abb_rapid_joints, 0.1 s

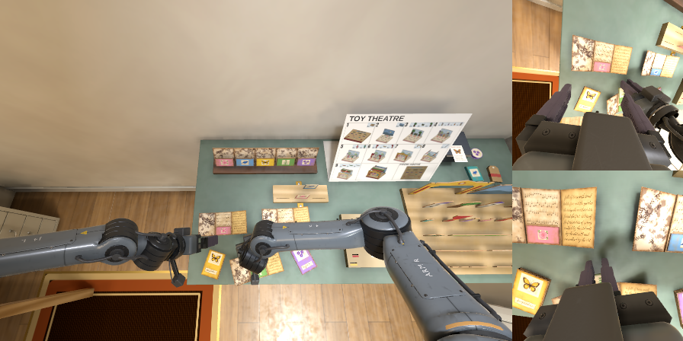R joints 44 12 -106 93 -50 -58 138, 265 23 15, 24 8 -97, 30 -96 0, 16. L joints 63 63 -116 130 -28 -36 132, 266 180 136, 18 -30 -94, 0 -95 31, 94. Torso joints 744. Base. Head 0 69. Camera 216 0 891, 36 0 -93, 0 -100 0
T_ROB_R: MoveAbsJ [43.6,12.3,-105.6,92.9,-50.0,-58.2,137.5], vmax, fine, tool0;
T_ROB_R: g_MoveTo 16.1;
T_ROB_L: MoveAbsJ [63.0,62.8,-116.5,130.1,-28.4,-36.2,132.1], vmax, fine, tool0;
T_ROB_L: g_MoveTo 94.0;
Set_torso [743.5];
Set_base [0.0,0.0,0.0];
Set_head [-0.1,68.8];

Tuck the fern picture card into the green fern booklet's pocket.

T_ROB_R: MoveAbsJ [43.2,12.5,-105.3,93.2,-50.3,-58.8,138.2], vmax, fine, tool0;
T_ROB_R: g_MoveTo 15.8;
Set_base [-0.2,0.1,0.0];
